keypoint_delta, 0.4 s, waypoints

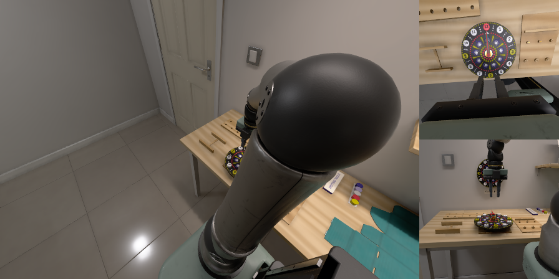R 156 479 427, 0 100 0, 68 0 -73, 25. Base. Camera 672, 0 72 70, 100 0 0

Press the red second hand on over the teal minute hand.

done
